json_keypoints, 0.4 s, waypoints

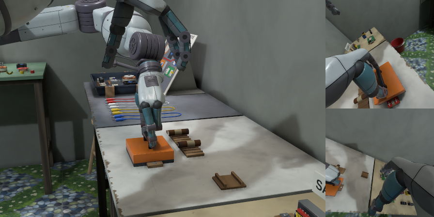R 777 -293 292, 0 0 -100, 100 0 0, 119, tips 21 -14 152, 30 130 154, 6 130 155. L 768 -80 59, 0 -1 -100, -27 96 -1, 47, tips 21 -11 153, 21 -102 155, 9 -55 80. Camera 835 -1022 395, -3 96 -27, 100 3 -1
{"right": {"points": [776.6, -292.9, 411.6, 707.1, -292.9, 291.6, 846.1, -292.9, 291.7], "thumb": [21.3, -13.6, 151.9], "index": [29.9, 129.6, 153.6], "middle": [5.7, 130.3, 154.5]}, "left": {"points": [768.0, -78.9, 179.2, 758.4, -47.5, 59.0, 776.6, -112.5, 59.5], "thumb": [21.1, -10.7, 153.2], "index": [21.2, -101.9, 154.7], "middle": [8.8, -55.3, 79.7]}}

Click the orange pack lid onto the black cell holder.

{"right": {"points": [776.5, -293.1, 411.5, 707.1, -293.2, 291.5, 846.1, -293.1, 291.6], "thumb": [21.2, -13.5, 151.9], "index": [30.0, 129.5, 153.6]}, "left": {"points": [764.3, -77.9, 232.4, 752.2, -37.4, 112.1, 775.6, -120.7, 112.7], "thumb": [21.1, 2.2, 153.3], "index": [21.1, -117.6, 154.8], "middle": [8.8, -54.8, 89.7]}}
